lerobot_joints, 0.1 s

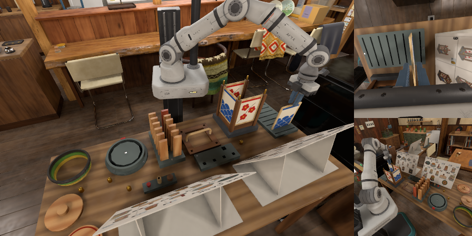R joints -57 48 72 0 60 -48, 417 560 182, 0 0 -100, 96 26 0, 16. Torso joints 544. Base. Camera 1044 -35 693, -74 4 -67, 7 100 -2
{"j1.pos": -57.5, "j2.pos": 47.9, "j3.pos": 71.5, "j4.pos": 0.0, "j5.pos": 60.4, "j6.pos": -47.8, "grip.pos": 14, "t1.pos": 544.3, "forward.pos": 0.0, "left.pos": 0.0, "turn_left.pos": 0.0}

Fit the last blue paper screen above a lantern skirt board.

{"j1.pos": -57.5, "j2.pos": 49.4, "j3.pos": 72.9, "j4.pos": 0.1, "j5.pos": 57.3, "j6.pos": -48.4, "grip.pos": 14, "t1.pos": 544.4, "forward.pos": 0.1, "left.pos": 0.0, "turn_left.pos": 0.0}
